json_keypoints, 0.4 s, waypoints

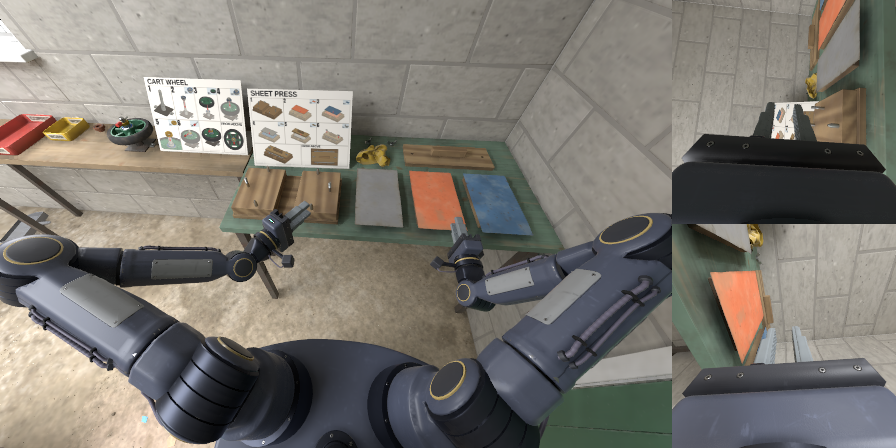R 527 -321 124, 100 0 1, -1 0 100, 22. L 482 130 197, 82 -57 0, 0 0 -100, 26. Base. Camera 47 6 720, 60 5 -80, 8 -100 0
{"right": {"points": [406.7, -321.6, 123.0, 526.8, -321.0, 103.0, 526.5, -321.2, 144.7]}, "left": {"points": [383.9, 198.6, 196.8, 482.4, 129.9, 174.2, 482.3, 129.9, 219.7]}, "base": [0.0, 0.0, 0.000]}

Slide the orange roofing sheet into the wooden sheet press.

{"right": {"points": [410.5, -320.8, 38.7, 530.6, -320.3, 18.7, 530.3, -320.4, 60.4]}, "left": {"points": [385.3, 197.5, 141.7, 483.7, 128.9, 119.1, 483.6, 128.9, 164.6]}}
